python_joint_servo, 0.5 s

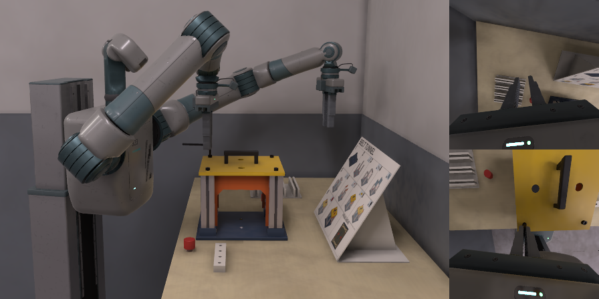R joints 137 -12 -90 103 -46 71 106, 276 206 243, 0 0 -100, 3 -100 0, 5. L joints 119 52 -100 62 99 -109 39, 645 541 278, 0 0 -100, 50 -87 0, 24. Torso joints 553. Base. Camera 720 -1487 580, -22 96 -20, 97 22 0
right.servo_j([2.392, -0.218, -1.575, 1.802, -0.804, 1.243, 1.855])
right.gripper.move(0.005)
left.servo_j([2.076, 0.915, -1.751, 1.081, 1.736, -1.909, 0.687])
left.gripper.move(0.024)
torso.move(0.553)
base.move(0.000, 0.000, 0.000)

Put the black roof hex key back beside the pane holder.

right.servo_j([2.385, -0.219, -1.577, 1.806, -0.809, 1.240, 1.848])
right.gripper.move(0.000)
